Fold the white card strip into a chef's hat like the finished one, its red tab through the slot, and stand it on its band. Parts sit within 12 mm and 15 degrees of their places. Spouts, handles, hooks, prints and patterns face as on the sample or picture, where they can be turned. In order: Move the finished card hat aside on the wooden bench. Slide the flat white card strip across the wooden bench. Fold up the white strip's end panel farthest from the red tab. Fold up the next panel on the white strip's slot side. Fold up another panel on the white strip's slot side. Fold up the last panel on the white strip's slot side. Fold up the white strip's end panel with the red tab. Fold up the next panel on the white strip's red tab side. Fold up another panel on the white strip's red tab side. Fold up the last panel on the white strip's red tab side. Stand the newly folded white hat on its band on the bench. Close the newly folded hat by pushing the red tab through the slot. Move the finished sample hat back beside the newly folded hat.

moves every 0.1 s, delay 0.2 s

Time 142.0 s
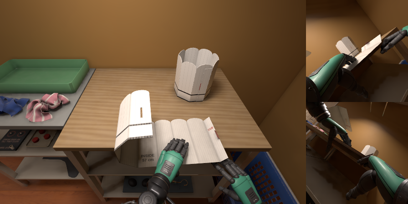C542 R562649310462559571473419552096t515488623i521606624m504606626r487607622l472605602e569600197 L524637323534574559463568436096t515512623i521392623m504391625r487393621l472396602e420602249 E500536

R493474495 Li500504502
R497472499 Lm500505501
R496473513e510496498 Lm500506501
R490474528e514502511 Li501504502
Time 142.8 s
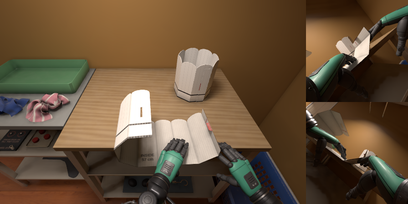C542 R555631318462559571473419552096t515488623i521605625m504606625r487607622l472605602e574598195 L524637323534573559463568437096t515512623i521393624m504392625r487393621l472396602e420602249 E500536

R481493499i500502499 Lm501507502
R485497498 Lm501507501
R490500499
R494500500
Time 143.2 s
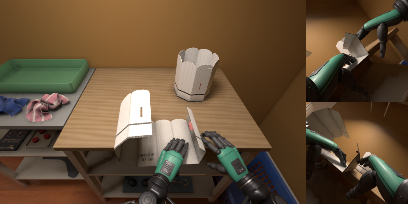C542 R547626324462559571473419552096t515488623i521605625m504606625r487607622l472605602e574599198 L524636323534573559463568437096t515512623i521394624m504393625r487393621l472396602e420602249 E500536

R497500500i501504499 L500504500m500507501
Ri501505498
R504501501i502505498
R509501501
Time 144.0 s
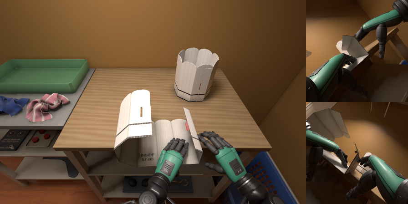C542 R547626324462558571473419552096t515488623i522608623m504606625r487607622l472605602e574599198 L524636323534573559463568437096t515512623i521394624m504393625r487393621l472396602e420602249 E500536

R512510491i500498501e500497495
R511512483e496496489 L500503500
R510515476e491495485 L497491500
R508517473i499499500e489495484 L494476501m500507501
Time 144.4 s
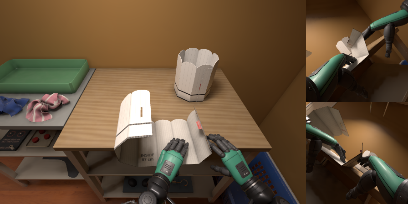C542 R552630322462558572473419552096t515488623i522608623m504606625r487607622l472605602e574599198 L524636323534573559463568437096t515512623i521394624m504393625r487393621l472396602e420602249 E500536

R503523475e486497489 L493473501i500501500m500503501
R497530479e485501496 L493482500i500497499m500496500
R495531485e486504502 L481492501m500494499
R495529490e489505505 L467499501i500495498
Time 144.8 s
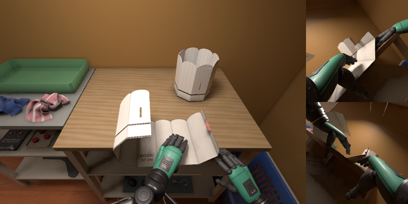C542 R556637311462559572473419552096t515488623i521605624m504606625r487607622l472605602e569597192 L522629323533574558463567436096t515512623i521399626m504400626r487393621l472396602e417600250 E500536

R490522493e491504504 L460506500i500497499
R483514494 L463510500
R474506496e494499497 L476515500
R468501499e496498496 L491518500
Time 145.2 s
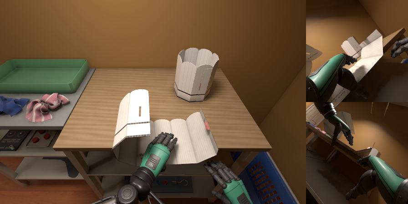C542 R553649306462558572473419552096t515488623i521606624m504606625r487607622l472605602e564599193 L510628323533574558462567436096t515512623i521397625m504394625r487393621l472396602e407596248 E500536

R477496503e498499497 L499519499
R490493506 L501515500
R498494505 L501509500
hold
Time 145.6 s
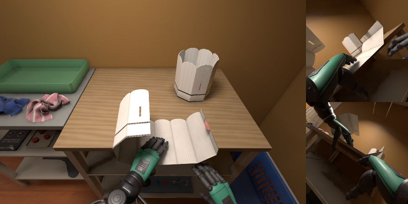C542 R542650306462559572473419552096t515488623i521606624m504606625r487607622l472605602e561599192 L504635323533574558462567436096t515512623i521394624m504394625r487393621l472396602e404595245 E500536

R500499501 L500504500499500500500
L500503500i500503501m500503501
Lm500504501
Li500504501
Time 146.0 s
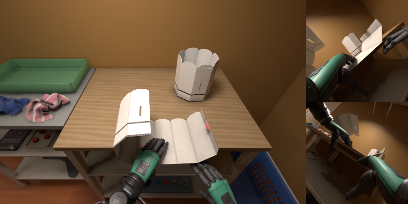C542 R542649307462559571473419552096t515488623i521606624m504606625r487607622l472605602e562599192 L505637323534574559463568436096t515512623i521392623m504391624r487393621l472396602e405596244 E500536

Lm500505502
Li500504502
Li500505502m500506502
Lm500506501
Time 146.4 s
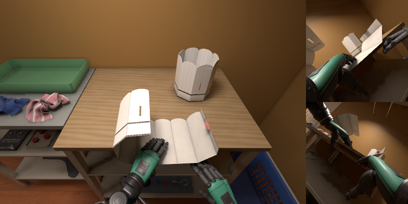C542 R541648307462559571473419552096t515488623i521606624m504606625r487607622l472605602e562599192 L505637323534573559463568436096t515512623i521392623m504391625r487393621l472396602e405596244 E500536

Li500505502m500506501
Lm500507501
R500500500 Li500505502
hold
R498493501 Li500505502
R495483502 Lm500507501
R494475502 L499503500
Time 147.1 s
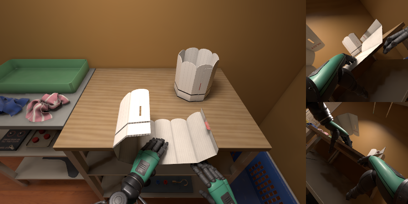C542 R542648307462559571473419552096t515488623i521606624m504606625r487607622l472605602e562599192 L505636323534573559463568437096t515512623i521394624m504393625r487393621l472396602e405596244 E500536

R497472501
R497472511e513496498
R492473526m500501500e518504512
R486475536e517510523
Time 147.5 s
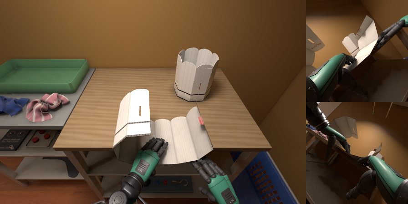C542 R540639308462559571473419552096t515488623i521606624m504606625r487607622l472605602e563596188 L505636323534573559463568437096t515512623i521395624m504393625r487393621l472396602e405596244 E500536

R483479537e514512527
R480483526501500499500i501501500e508508521
R476488511
R478492501
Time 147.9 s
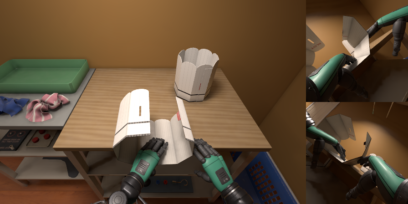C542 R535629321462559571473419552096t515488623i520605624m504607625r487607622l472605602e570599196 L504636323534573559463568437096t515512623i521395624m504394625r487393621l472396602e404596244 E500536

R483496499 Lm501506502
R489499500i501501499 Li500503501
R493500500i501501499
R496500500 Lm500506501
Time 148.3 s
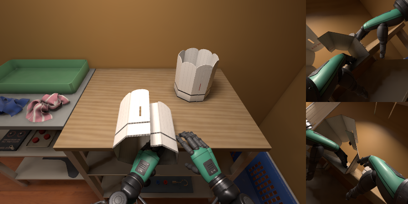C542 R526626324462559572472419552096t515488623i521605624m504607625r487607622l472605602e569601198 L505636323534573559463568437096t515512623i521395624m504394625r487393621l472396602e405596244 E500536

Ri500499500
R503500500i500497501
R508500501i500495502
R512502501i500494502 Li500502501
